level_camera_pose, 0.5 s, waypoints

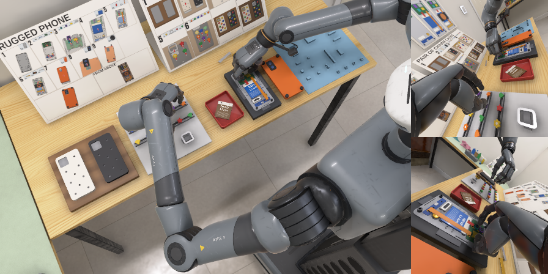R 98 1116 683, -10 99 -6, -88 -12 -45, 10, tips 17 28 110, 26 65 109, 6 44 75, -13 40 67. L -127 1043 532, 12 98 14, -38 17 -91, 21, tips 17 -28 123, 25 -66 125, 6 -65 125, -14 -66 121. Base. Camera 1147, -3 93 38, 100 3 0
R525779421490599494412488455010t500500500i500500500m500500500r500500500 L468761383512598514462517409021t500500500i500500500m500500500r500500500 B500500500

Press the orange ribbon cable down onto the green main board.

R525778421490599494411488455010t500500498m500500499r500501500 L468761383512598514463517409020
